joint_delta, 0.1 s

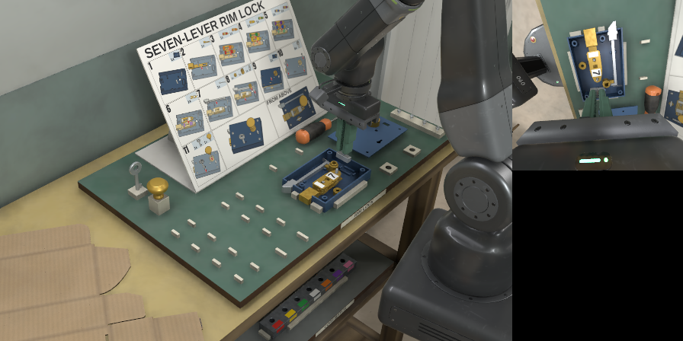R joints 15 28 114 1 38 -90, 370 -146 923, 0 1 -100, 96 -27 -1, 6. Torso joints 480. Base. Camera -36 885 1694, 40 -68 -61, -85 -52 2

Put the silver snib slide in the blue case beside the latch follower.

R534521497496479434494 B500500500
